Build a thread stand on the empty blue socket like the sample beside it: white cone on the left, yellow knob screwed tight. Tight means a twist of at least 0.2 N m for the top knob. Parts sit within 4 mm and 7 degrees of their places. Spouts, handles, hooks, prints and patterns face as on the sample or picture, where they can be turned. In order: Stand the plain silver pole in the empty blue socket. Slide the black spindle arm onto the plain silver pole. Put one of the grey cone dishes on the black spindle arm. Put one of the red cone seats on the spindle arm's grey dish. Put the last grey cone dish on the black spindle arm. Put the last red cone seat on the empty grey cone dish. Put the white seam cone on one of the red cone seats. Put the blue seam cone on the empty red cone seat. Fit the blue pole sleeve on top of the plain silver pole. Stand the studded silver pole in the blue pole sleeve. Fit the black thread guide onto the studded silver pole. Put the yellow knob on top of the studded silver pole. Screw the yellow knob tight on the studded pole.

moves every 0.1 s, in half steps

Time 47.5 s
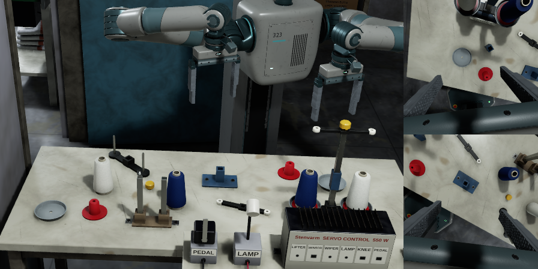C530 R515717680500600500407500463128e441669715 L611724670500600500407500464128e680674716

R502498504 L502498504
B500497495
B499488481
B499477463
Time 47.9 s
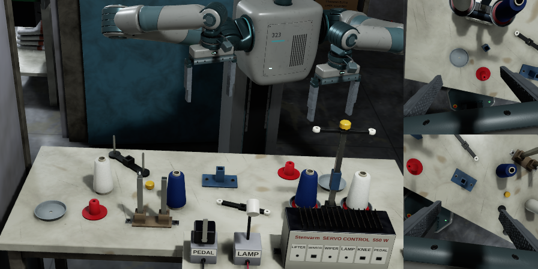C530 R510716681499600500406499467128e437669717 L605724668499600500406499467128e677674713

B498466447
B497460437
B496458434
B496461438
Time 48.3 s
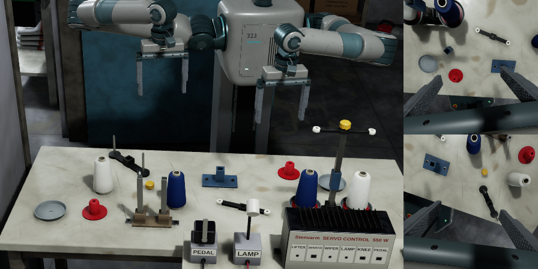C530 R470717691500600500401500484128e409669738 L561724662500600500401501484128e644674694

B497468448
B498478463
B500489481
hold
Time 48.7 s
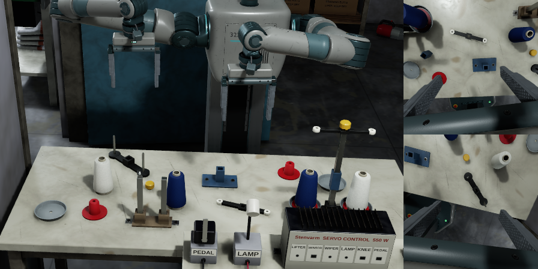C530 R453717699500600500400500493128e393668755 L541724662501600500400501493128e622674685

hold
R501498501
hold
hold
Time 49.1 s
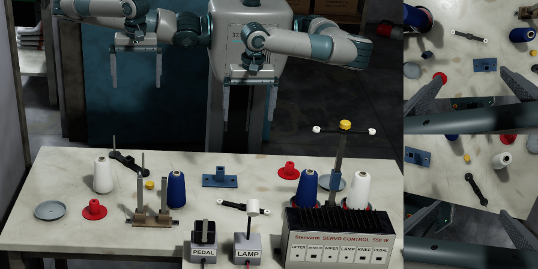C530 R454717699500600500400500493128e393669755 L542724661500600500400500493128e622674684

hold
hold
hold
hold
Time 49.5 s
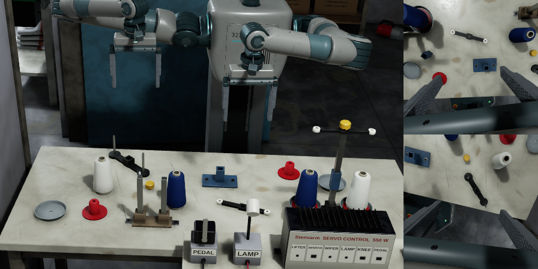C530 R454717699500600500400500493128e393669755 L542724661500600500400500493128e622674684

hold
hold
R508502485 L514484498e507480505
R514506465500502500500e512492465 L527468491e519458512
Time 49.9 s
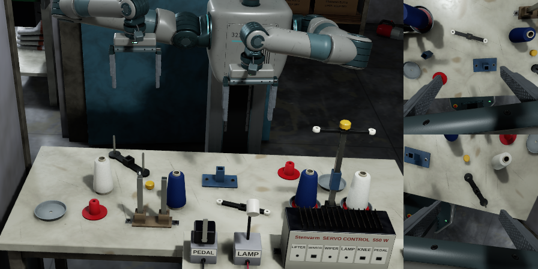C530 R454717698500600500400500493128e393669754 L542723661500600500400500493128e622674685

R525514435e521488440 L549442483e533442519
R533520414500504500500e531482424 L565426476e538426527
R536524394e542468416 L575410473e544428531
R540524386499504501500e551460411 L581402470e541422536
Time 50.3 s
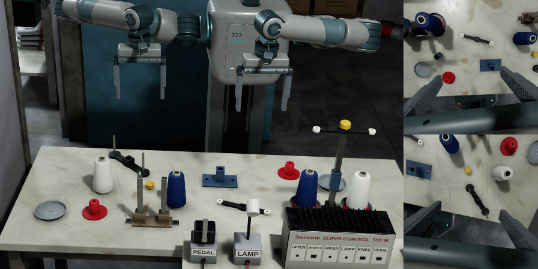C530 R459721683500600501400500495128e398665743 L553711657500600500400500493128e629662689

R540526383497504500500e557462411 L582400472e536426537
R541526382497506500500e561466410 L584400470e532422541
R541526382497506500500e565474408 L584400470e525428539
R540526380497506500500e570480407 L582400469e519428542
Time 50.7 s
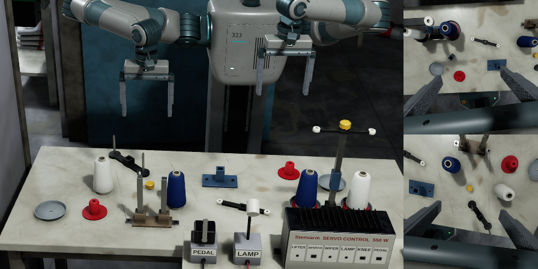C530 R465725663500600501400500498128e408659728 L566695651500600500400500493128e635650696

R540526380e573488407 L582400469e511430542
R540526380497504500500e575494407 L584400470e502430544
R541526382497506500500e581500408 L584398470e494438538
R541528382e585506409 L584400470e484444536
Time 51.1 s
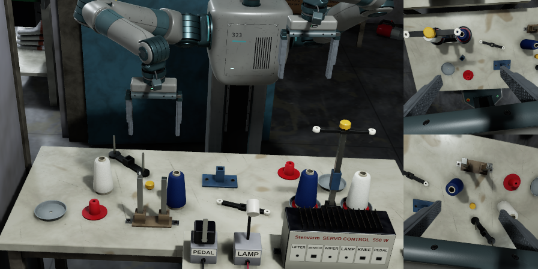C530 R472730643500600501400500501128e420657713 L580678646500600501400500493128e637638703

R541530382496506501500 L579404471e476456527
R538536384 L574412474
R532544401497504500500 L560428480
R527550422497504500500 L545448487
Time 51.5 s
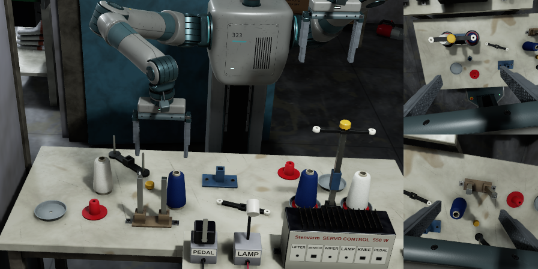C530 R478736626500600501400500503128e434660699 L591665641500600501400500493128e634631707

R517550453 L524470494
R508542476 L511486501
R503526494
hold
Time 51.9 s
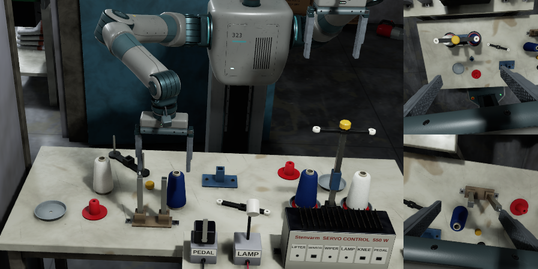C530 R480744619500600500400500504128e439665694 L594662640500600500400500493128e632630707

hold
hold
hold
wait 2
R501494504 L504498504
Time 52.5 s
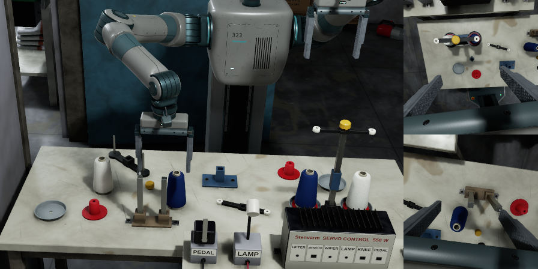C530 R480744620500600500400500504128e438665694 L594662640500600500400500493128e632630707

hold
hold
R503496503 L503498506
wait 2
R503498503500500500460
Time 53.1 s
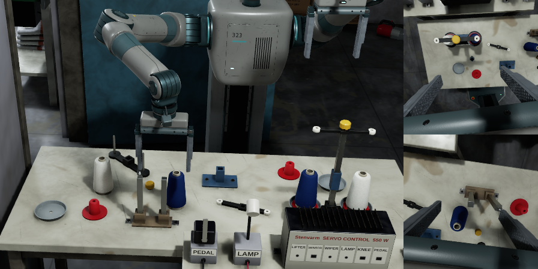C530 R480744620500600500400500504128e438665694 L594662640500600500400500493128e633630708

R501498501500500500460
R501498501500500500460
R501498501500500500460
R503498503500500500467
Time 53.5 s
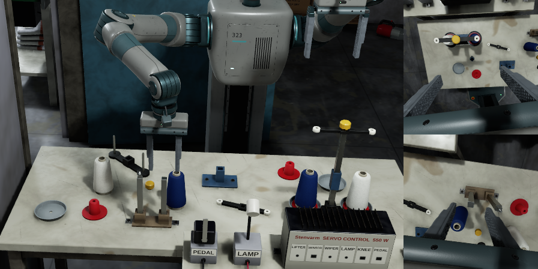C530 R480744620500600500400500504049e438665694 L594662640500600500400500493128e633630708

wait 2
R500496503
R500498503
R501510501499498501500
R501526501
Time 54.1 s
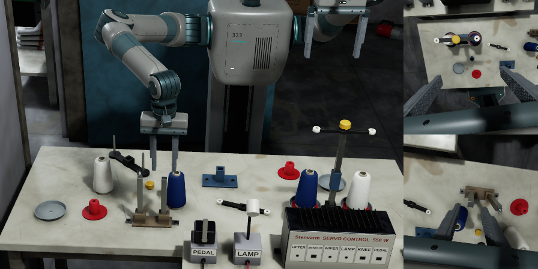C530 R480744620500600500400500504046e438665694 L594662640500600500400500493128e633630708

R503550500500494500500
R501566499500494500500e508532485
R501574499500494500500
R501570499
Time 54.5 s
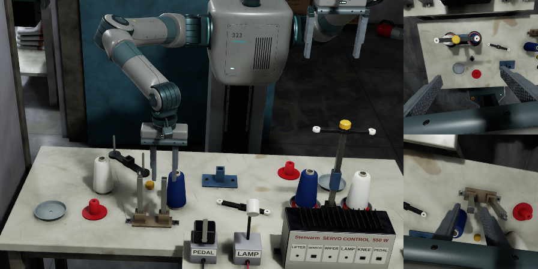C530 R480754619500600500400500501046e438669692 L594662640500600500400500493128e633630708

R501556499
R500542500
R501524501
hold
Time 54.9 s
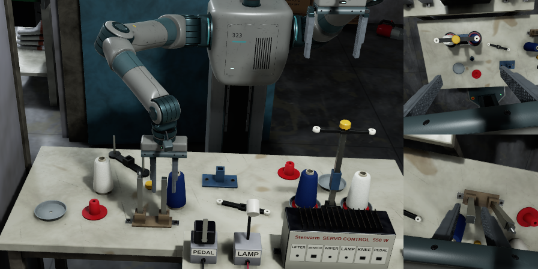C530 R480762619500600500400500500046e439674691 L594662640500600500400500493128e633630708

hold
hold
R501496501500500500460
R501498501500500500460
